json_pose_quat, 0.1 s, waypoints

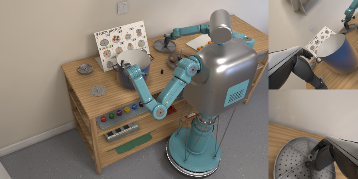R 696 -85 864, 13 22 -97, 86 -50 0, 19, tips 15 23 125, 15 70 125, 6 43 74. L 292 520 1092, 34 -6 -94, -92 16 -34, 96, tips 15 12 123, 21 -106 124, 4 -106 125. Base. Camera -748 1096 2128, 61 -37 -70, -50 -87 3
{"right": {"position": [0.696, -0.085, 0.864], "rotation": [0.064, -0.860, -0.494, -0.113], "gripper": 0.019, "thumb": [0.015, 0.023, 0.125], "index": [0.015, 0.070, 0.125], "middle": [0.006, 0.043, 0.074]}, "left": {"position": [0.292, 0.520, 1.092], "rotation": [0.112, -0.633, 0.754, -0.134], "gripper": 0.096, "thumb": [0.015, 0.012, 0.123], "index": [0.021, -0.106, 0.124], "middle": [0.004, -0.106, 0.125]}, "base": [0.000, 0.000, 0.000]}

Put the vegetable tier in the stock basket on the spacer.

{"right": {"position": [0.696, -0.086, 0.861], "gripper": 0.010, "thumb": [0.015, 0.029, 0.125], "index": [0.015, 0.064, 0.125]}, "left": {"position": [0.293, 0.520, 1.092], "rotation": [0.110, -0.634, 0.754, -0.132]}}
